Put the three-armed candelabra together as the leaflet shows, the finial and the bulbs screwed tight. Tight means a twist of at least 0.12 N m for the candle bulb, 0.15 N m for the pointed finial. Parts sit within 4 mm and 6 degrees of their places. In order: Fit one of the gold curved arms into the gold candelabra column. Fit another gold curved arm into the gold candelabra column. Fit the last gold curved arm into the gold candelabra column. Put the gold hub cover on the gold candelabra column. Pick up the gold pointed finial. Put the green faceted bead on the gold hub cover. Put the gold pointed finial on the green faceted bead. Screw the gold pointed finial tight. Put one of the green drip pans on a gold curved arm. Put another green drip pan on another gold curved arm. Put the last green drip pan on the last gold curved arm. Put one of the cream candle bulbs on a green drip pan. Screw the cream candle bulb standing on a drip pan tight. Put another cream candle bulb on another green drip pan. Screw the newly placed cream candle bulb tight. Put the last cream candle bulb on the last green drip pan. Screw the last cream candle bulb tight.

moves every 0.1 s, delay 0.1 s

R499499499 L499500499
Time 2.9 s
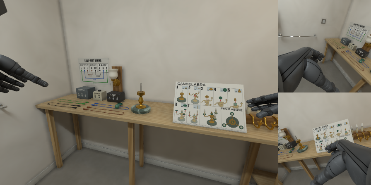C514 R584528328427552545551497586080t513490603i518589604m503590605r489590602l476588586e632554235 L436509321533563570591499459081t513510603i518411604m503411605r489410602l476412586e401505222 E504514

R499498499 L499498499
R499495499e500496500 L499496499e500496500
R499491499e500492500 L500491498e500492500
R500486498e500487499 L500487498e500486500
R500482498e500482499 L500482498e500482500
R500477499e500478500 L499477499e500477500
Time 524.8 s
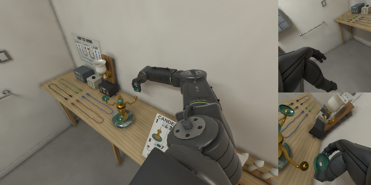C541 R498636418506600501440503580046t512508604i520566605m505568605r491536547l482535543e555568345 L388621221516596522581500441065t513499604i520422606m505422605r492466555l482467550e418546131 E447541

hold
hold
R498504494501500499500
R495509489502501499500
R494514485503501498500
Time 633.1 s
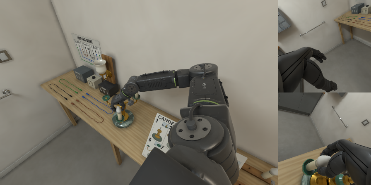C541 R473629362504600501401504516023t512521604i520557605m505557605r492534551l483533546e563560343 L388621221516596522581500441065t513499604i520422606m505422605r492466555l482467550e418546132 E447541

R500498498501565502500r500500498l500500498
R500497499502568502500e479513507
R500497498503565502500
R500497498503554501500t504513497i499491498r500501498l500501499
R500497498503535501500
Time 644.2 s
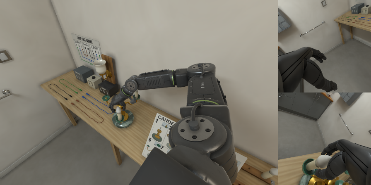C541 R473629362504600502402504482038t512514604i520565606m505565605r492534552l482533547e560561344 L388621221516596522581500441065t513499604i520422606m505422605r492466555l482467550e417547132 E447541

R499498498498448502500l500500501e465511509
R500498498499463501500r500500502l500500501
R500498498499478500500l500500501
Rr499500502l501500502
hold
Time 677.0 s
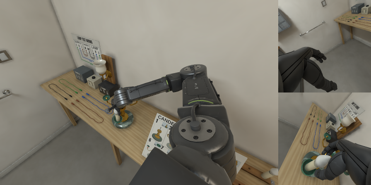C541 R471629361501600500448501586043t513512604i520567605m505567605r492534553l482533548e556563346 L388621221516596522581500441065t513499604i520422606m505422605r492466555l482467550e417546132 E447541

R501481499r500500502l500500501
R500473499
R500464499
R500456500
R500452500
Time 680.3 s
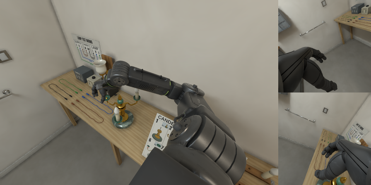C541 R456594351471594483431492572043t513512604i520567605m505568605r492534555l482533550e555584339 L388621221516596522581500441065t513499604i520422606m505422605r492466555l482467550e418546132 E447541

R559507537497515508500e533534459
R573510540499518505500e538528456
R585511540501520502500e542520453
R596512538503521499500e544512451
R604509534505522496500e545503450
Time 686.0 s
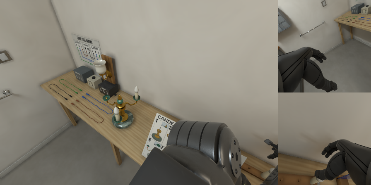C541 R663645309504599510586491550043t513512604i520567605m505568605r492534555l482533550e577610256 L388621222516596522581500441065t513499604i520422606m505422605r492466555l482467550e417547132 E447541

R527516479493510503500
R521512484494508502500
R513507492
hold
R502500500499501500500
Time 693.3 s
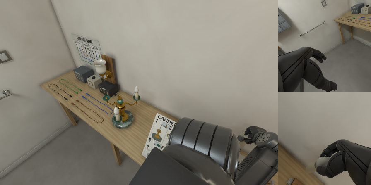C541 R628629323520597514550477584023t513521604i520556605m505558605r492536547l482535543e556623258 L388621222516596522581500441065t513499604i520422606m505422605r492466555l482467550e417547132 E447541

R448473531503476495500e486506516
R451473531502477496500e501500499
R455474530502477497500e514494487
R458475530502478498500e523491484
R460476529502478500500e529488485
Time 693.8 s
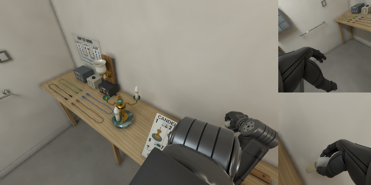C541 R608618335522595523519472594023t513521604i520556605m505558605r492536547l482535543e551625263 L388621222516596522581500441065t513499604i520422606m505422605r492466555l482467550e417547132 E447541

R462477529501479500500e535485486
R463477529501479500500e541481488
R463478529501479501500e544477490
R464477529501479501500e547473494
R464477529501480501500e548470499
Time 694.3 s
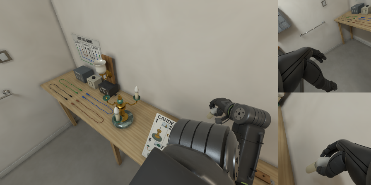C541 R592608347515594530491471595023t513521604i520556605m505558605r492536547l482535543e564619258 L388621222516596522581500441065t513499604i520422606m505422605r492466555l482467550e417547132 E447541

R464477529501480501500e549467504
R464478529501480501500e549464509
R464478529501480501500e548460514
R464478529501480501500e540464522
R466478528501480501500e530472530
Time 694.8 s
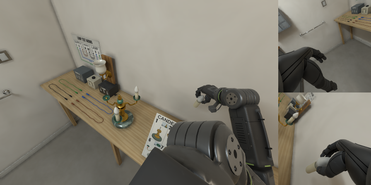C541 R577599358506594534466470589023t513521604i520556605m505558605r492536547l482535543e584606260 L388621222516596522581500441065t513499604i520422606m505422605r492466555l482467550e417547132 E447541

R468479527501482500500
R473483523501485500500
R479487517501488500500
R487492510
hold
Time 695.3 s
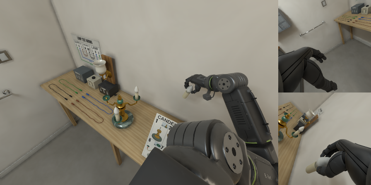C541 R565593367498594535447470579023t513521604i520556605m505558605r492536547l482535543e593597272 L388621221516596522581500441065t513499604i520422606m505422605r492466555l482467550e417547132 E447541

hold
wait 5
R501499499
hold
hold
hold
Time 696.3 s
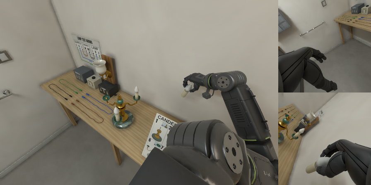C541 R564592368497594535446469578023t513521604i520556605m505558605r492536547l482535543e593597274 L388621221516596522581500441065t513499604i520422606m505422605r492466555l482467550e417547132 E447541

B501500500
B507500500
B518501500
B531501500
R494501504 B542501500
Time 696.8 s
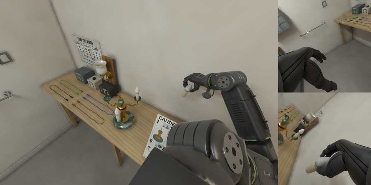C541 R564592368497593535446469578023t513521604i520556605m505558605r492536547l482535543e591597276 L387620222516596523581501441065t513499604i520422606m505422605r492466555l482467550e415547133 E447541

B550502500
B555502500
B557502500
B555502500
B550502500
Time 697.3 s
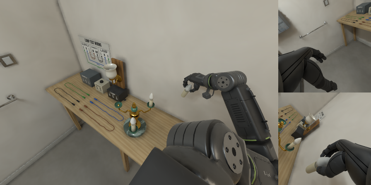C541 R565592368498594535446469578023t513521604i520556605m505558605r492536547l482535543e596597272 L388621221516596522581500441065t513499604i520422606m505422605r492466555l482467550e420547130 E447541

B543501500
B532501500
B520501500
hold
hold
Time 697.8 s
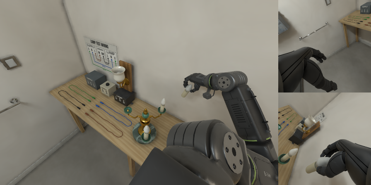C541 R565592367498594535446470578023t513521604i520556605m505558605r492536547l482535543e595597272 L389621221517596522581499441065t513499604i520422606m505422605r492466555l482467550e419546130 E447541

hold
hold
hold
hold
hold
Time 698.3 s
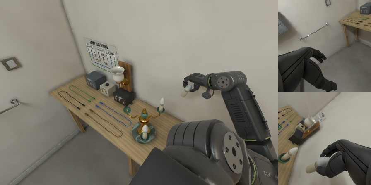C541 R564592368497594535446469578023t513521604i520556605m505558605r492536547l482535543e593597275 L388621222516596522581500441065t513499604i520422606m505422605r492466555l482467550e417547132 E447541

hold
hold
hold
hold
hold
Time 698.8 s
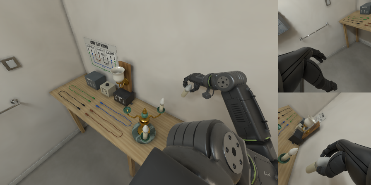C541 R564592368497594535446469578023t513521604i520556605m505558605r492536547l482535543e593597275 L388621222516596522581500441065t513499604i520422606m505422605r492466555l482467550e417547132 E447541

R493498504500497501500
R486495507500494502500
R476493513500489503500
R467493518500486504500
R458494523500481505500
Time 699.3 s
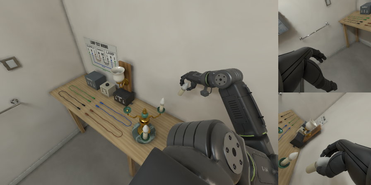C541 R559590371493594535441468574023t513521604i520556605m505558605r492536547l482535543e593596278 L388621222516596522581500441065t513499604i520422606m505422605r492466555l482467550e417547132 E447541

R451496527500478506500
R447501528500476506500
R445507528500476506500
R446515526500475504500t500515496i499493498
R447522524500475503500
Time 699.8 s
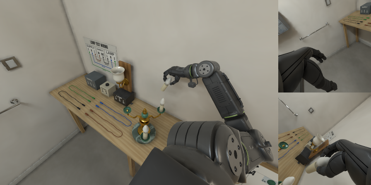C541 R539591381476593529424464553023t513521604i520556605m505558605r492536547l482535543e592594295 L388621221516596522581500441065t513499604i520422606m505422605r492466555l482467550e417547132 E447541

R449529522500474502500
R451534519500474501500
R453537516501475499500
R455538512501475497500
R455536507500476494500
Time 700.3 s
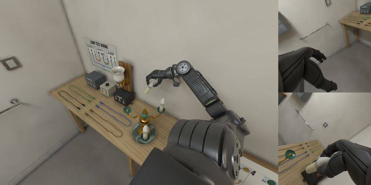C541 R518603389466593517410463523023t512521604i520556605m505558605r492536547l482535543e584592312 L388621221516596522581500441065t513499604i520422606m505422605r492466555l482467550e417547132 E447541

R454532502499476492500
R453525497499477489500e477475540
R453520492498479487500e475473539
R454515487497481484500
R456511484496483483500
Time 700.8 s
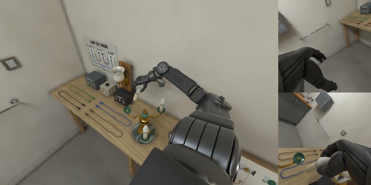C541 R499616388476597505403476493023t512521604i520556605m505558605r492536547l482535543e574585328 L388621221516596522581500441065t513499604i520422606m505422605r492466555l482467550e417547132 E447541

R461508483497486483500
R466506483497489485500e468493521
R473503485498491488500e473495516
R480501488499494491500e478497512
R488500492499496494500e486498507
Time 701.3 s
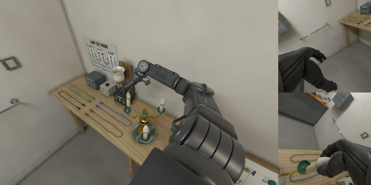C541 R486619382495600499403495477023t512521604i520556605m505558605r492536547l482535543e562579339 L388621221516596522581500441065t513499604i520422606m505422605r492466555l482467550e417547132 E447541

hold
hold
hold
Rt502515496
hold
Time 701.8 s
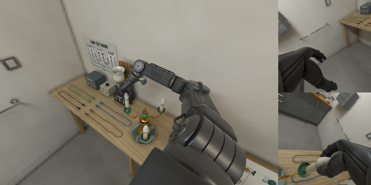C541 R483619381501600498403500474023t512521604i520556605m505558605r492536547l482535543e558578340 L388621221516596522581500441065t513499604i520422606m505422605r492466555l482467550e417547132 E447541

hold
R501499499
hold
R501498498
hold
hold
R501499499
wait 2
R501505497501500501500e502498500
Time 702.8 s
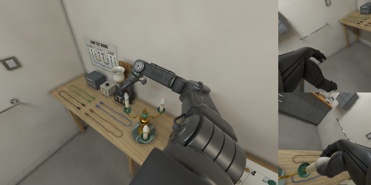C541 R483619380501600498403500474023t512521604i520556605m505558605r492536547l482535543e559578340 L388621221516596522581500441065t513499604i520422606m505422605r492466555l482467550e417547132 E447541

R500511495e505496499
R500515495e504497499
R500515495501500501500
R500513497
R501511497
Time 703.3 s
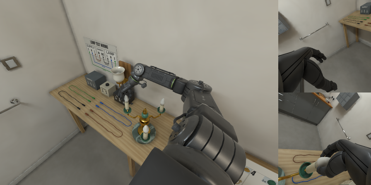C541 R483624379500600499403499474023t512521604i520556605m505558605r492536547l482535543e560577340 L388621221516596522581500441065t513499604i520422606m505422605r492466555l482467550e417547132 E447541

R501509498
R501507499
R500506499
R501505499
R501503499
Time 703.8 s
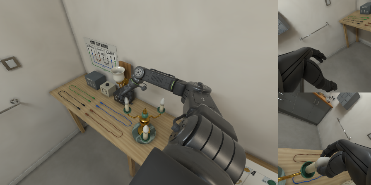C541 R483628379499600499403499474023t513520605i520556605m505557605r492536547l482535543e560579340 L388621221516596522581500441065t513499604i520422606m505422605r492466555l482467550e417547132 E447541

hold
R500502500
hold
hold
R500502500500513500500
R500502500500527500500
